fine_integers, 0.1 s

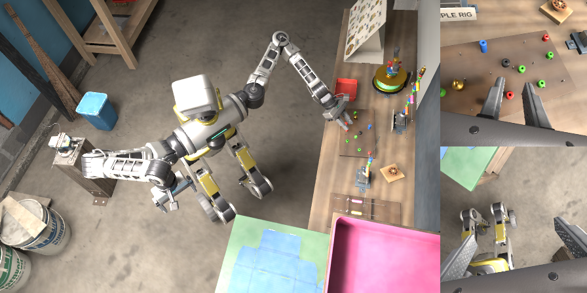R 298 -272 353, 0 0 -100, 0 -100 0, 110. L 317 524 63, 68 20 -71, 28 -96 0, 27. Base. Camera 863 -241 1388, -52 16 -84, 55 82 -19
29833,-27186,35344,-31412,-1,-7,11000,31709,52369,6250,-27732,-4022,-11524,2651,0,0,0

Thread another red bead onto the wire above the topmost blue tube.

29843,-27186,35338,-31413,-1,-3,11000,31740,52385,6285,-27769,-4035,-11466,2651,-1,-2,-1
